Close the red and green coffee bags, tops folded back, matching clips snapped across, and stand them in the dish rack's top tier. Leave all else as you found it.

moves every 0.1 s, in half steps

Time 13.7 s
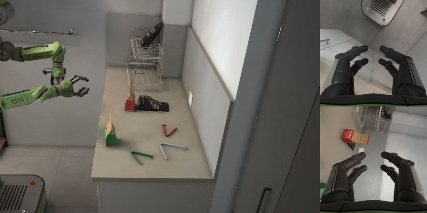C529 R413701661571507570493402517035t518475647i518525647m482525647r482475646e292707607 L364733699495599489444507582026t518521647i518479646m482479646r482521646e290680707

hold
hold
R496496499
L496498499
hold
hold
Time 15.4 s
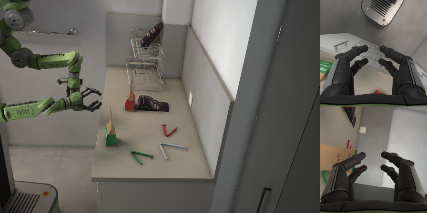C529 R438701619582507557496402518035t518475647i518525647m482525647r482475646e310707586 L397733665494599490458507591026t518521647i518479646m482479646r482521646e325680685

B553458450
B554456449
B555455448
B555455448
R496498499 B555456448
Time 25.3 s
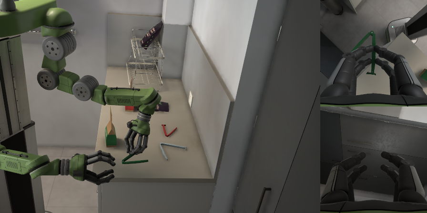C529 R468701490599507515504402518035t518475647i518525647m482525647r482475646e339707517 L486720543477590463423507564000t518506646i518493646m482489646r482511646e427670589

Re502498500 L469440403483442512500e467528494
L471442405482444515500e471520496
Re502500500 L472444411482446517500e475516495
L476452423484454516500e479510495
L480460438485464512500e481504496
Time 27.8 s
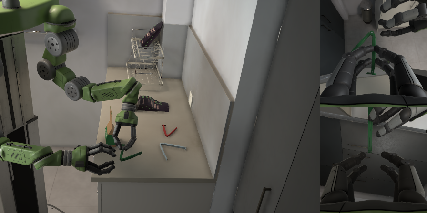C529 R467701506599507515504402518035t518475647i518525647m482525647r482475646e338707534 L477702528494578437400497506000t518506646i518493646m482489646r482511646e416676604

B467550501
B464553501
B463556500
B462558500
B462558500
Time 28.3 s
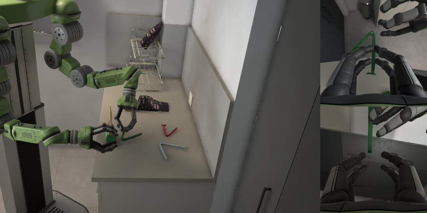C529 R466701537599507515504402518035t518475647i518525647m482525647r482475646e337707569 L475702559494578437400497506000t518506646i518493646m482489646r482511646e415676638

B462556500
B464554500
B467550501
B470546501
B473540500
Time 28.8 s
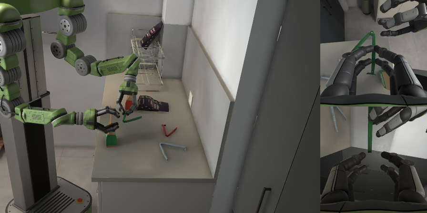C529 R464701576599507515504402519035t518475647i518525647m482525647r482475646e336707602 L474701598494577437400497506000t518506646i518493646m482489646r482511646e413676672

B478533500
B483526500
B488518500
B494510500
hold
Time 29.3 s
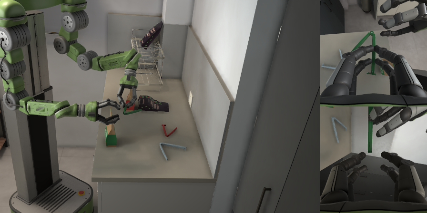C529 R463701591599507515504402519035t518475647i518525647m482525647r482475646e335707617 L473701613494577437400497506000t518506646i518493646m482489646r482511646e413676687

hold
hold
hold
hold
hold
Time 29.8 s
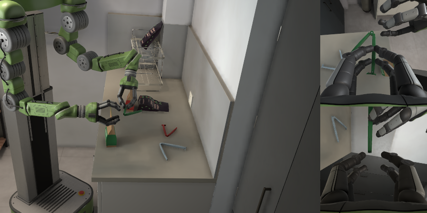C529 R464701590599507515504402518035t518475647i518525647m482525647r482475646e335707617 L473702612494578437400497506000t518506646i518493646m482489646r482511646e413676687

hold
hold
hold
hold
hold
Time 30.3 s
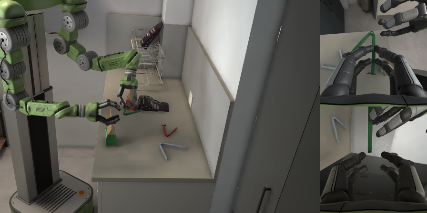C529 R464701590599507515504402518035t518475647i518525647m482525647r482475646e335707617 L473702612494578437400497506000t518506646i518493646m482489646r482511646e413676687

hold
hold
R500504500504500501500
R506510497509502505500
R508512497509502505500
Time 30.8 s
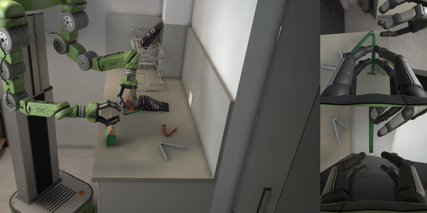C529 R464702590598508515506401515035t518475647i518525647m482525647r482475646e336707617 L473701612494578437400497506000t518506646i518493646m482489646r482511646e413676687

R506508497508502503500
R502504498506500503500
hold
R498498500500500500500
hold
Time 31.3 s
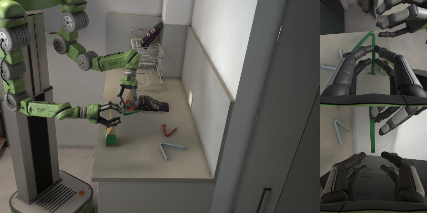C529 R465703589598510515508401511035t518475647i518525647m482525647r482475646e337707616 L473701612494578437400497506000t518506646i518493646m482489646r482511646e413676687

hold
R509502505500500498500t500503500i500497500m500497500r500502500
R517502508499500496500t500505500i500495500m500495500r500504500
R521502507499498496500t500505500i500495500m500495500r500504500
R523500507t500505500i500495500m500495500r500504500
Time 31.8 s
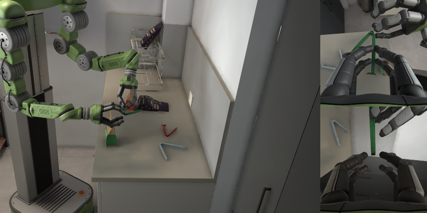C529 R469704591598508516506401511025t518480647i518521647m482521647r482478646e339708615 L473702612494578437400497506000t518506646i518493646m482489646r482511646e413676687

R521500505498500498500t500505500i500495500m500495500r500504500
R517500504t500505500i500495500m500495500r500504500
R508498503t500505500i500495500m500495500r500504500
Rt500505500i500494500m500494500r500504500
Rt500505500i500494500m500494500r500504500
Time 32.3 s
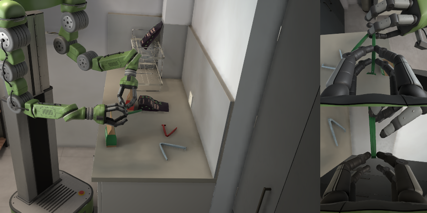C529 R473704591599507516505401512010t518488647i518513647m482513647r482484646e341708614 L473701612494578437400497506000t518506646i518493646m482489646r482511646e413676687

Rr500504500
Rt500500499i500499500r500504501
Rr500505500
Rt500504498i500494497m500496498r500503498
Rt500508497i500489495m500491496r500507496
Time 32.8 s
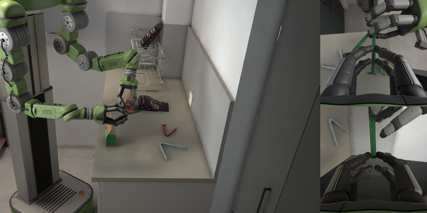C529 R473704591599507515505401512007t518488646i518512647m482508646r482490646e341708614 L473702612494578437400497506000t518506646i518493646m482489646r482511646e413676687

Rt500511496i500485493m500487494r500510495
hold
Ri500486494r500507497
Rt500509497
hold
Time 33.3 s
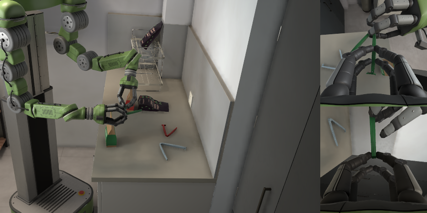C529 R473704591599507515505401512005t518490646i518511646m482504644r482492644e341708614 L473702612494578437400497506000t518506646i518493646m482489646r482511646e413676687

hold
hold
Lt500499499i500502499m500504498r500496498
Lt500504500i500497500m500500499r500500499
Rt500508497i500487495m500493497r500506498 Lt500509501i500492501m500496500r500504500
Lt500510501i500490501m500495501r500506501
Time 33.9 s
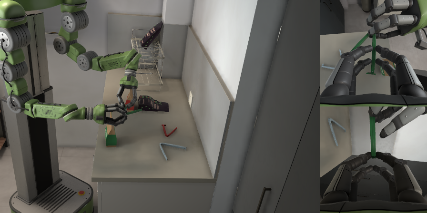C529 R473704591599507515505401512005t518490646i518511646m482504644r482492644e341708614 L473702612494578437400497506008t518513647i518489646m482486646r482513646e413676687

Lm500495501
Ri500488496m500494498r500505498 Li500496500m500497500r500503500
Rt500507497i500489496m500495498 Lm500499500
Rm500496498r500504498
Rt500506497i500490496m500497498r500503498 L499490504
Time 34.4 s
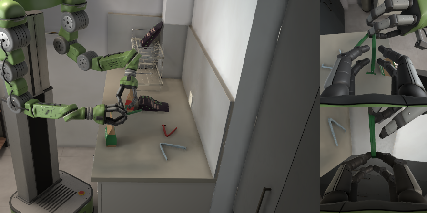C529 R473704591599507515505401512005t518490647i518511647m482504645r482492645e341708614 L473701612494578437400497506018t518517647i518483647m482483647r482517647e413676687

Ri500491497r500502499 L499476508
Rm500497499 L498466512e504494499
Rt500507497i500489496m500495498r500504499e502502500 L496460513500498500500e508502497
Rt500508497i500487495m500494498r500506498 L491468511502496500500e502504498
Rm500494497 L485486506504494499500e494506501
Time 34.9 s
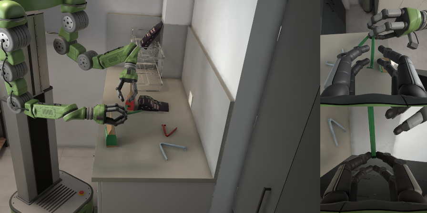C529 R473704591599507515505401512005t518490646i518511647m482504645r482492645e341708614 L473694615495578438400497504018t518517647i518483647m482483647r482517647e413676687

R499504494502498498500i500488495e502502500 L478498503506494499500e486510502
R500510484503496496500t500507497i500489495m500495498r500504498e509496495 L476502503506492499500
R500518468507494489500i500490495m500496498 L476502503506492499500
R497528450508492485500i500491496m500497498r500503498 L476504503506492499500
R495538434510488483500t500506497 L478504503504492499500
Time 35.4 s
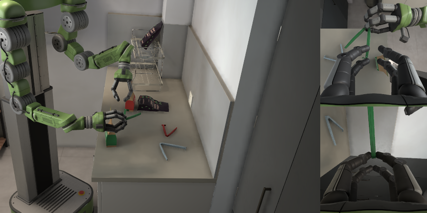C529 R473709583598498521496400507005t518490646i518511647m482504644r482491644e345708612 L467694616501581442400498496018t518517647i518483647m482483647r482517647e408677689

R490550423511482478500t500507497i500490496m500496498r500504499 L478502503504492499500
R476558423510472481500t500508497i500488495m500494498r500506498 L478504503506492499500
R459564431506464487500t500509496i500487494m500493497r500507497 L478504501506492499500
R441564453502460498500i500486494r500507497 L476502501506492499500
R429560481497458510500i500487494 L476502503506492499500
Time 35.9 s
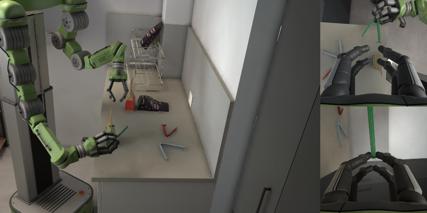C529 R463725567587486548485401498005t518490646i518511647m482504644r482492644e361705593 L462696616505584446401499488019t518517647i518483647m482483647r482517647e403678691

R430548505496460517500i500487495e513484462 L476502505504494499500e492516501
R440536518494466519500e510486466 L476502505504494499500e494518501
R454526520494472517500e507488477 L479504507506492499500
R470518516496480515500 L480502505506492499500
R483512512499488510500 L484504504504494501500
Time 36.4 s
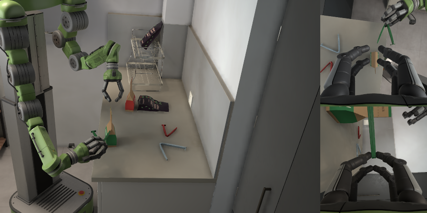C529 R450734570574499567499400499005t518490646i518511647m482504644r482492644e363702585 L456697617509587451402500482019t518517647i518483647m482483647r482517647e400680692

hold
hold
hold
R499498504t500508497i500488495m500494497r500506498
hold
